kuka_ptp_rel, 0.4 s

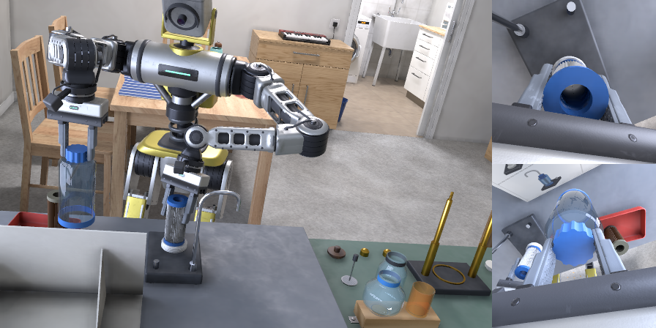R joints 103 4 -91 39 -82 101 -150, 581 -78 335, -1 0 -100, 9 -100 0, 45. L joints 76 41 -94 121 -123 77 66, 406 104 129, 31 -10 -95, -31 -95 0, 53. Torso joints 424. Base. Camera 1534 371 796, -91 -9 -40, -16 98 14

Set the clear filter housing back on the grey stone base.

R: PTP_REL {A1 0.03, A2 0.10, A3 0.02, A4 0.21, A5 0.01, A6 0.00, A7 0.11}
R: GRIP(35.6)
L: PTP_REL {A1 -0.18, A2 0.14, A3 -0.09, A4 0.27, A5 -0.51, A6 -0.15, A7 0.24}
L: GRIP(74.2)
